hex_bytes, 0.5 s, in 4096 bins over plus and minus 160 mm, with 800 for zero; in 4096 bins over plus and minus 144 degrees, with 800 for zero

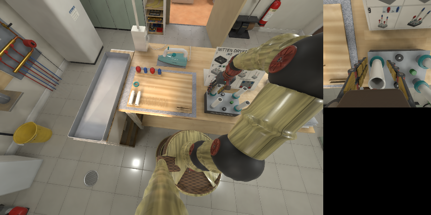R 389 688 416, 0 100 0, 99 0 -12, 63. Base. Camera 797, 0 92 38, 100 0 0

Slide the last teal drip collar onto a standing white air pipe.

7EB7F23B780080080084F800800800
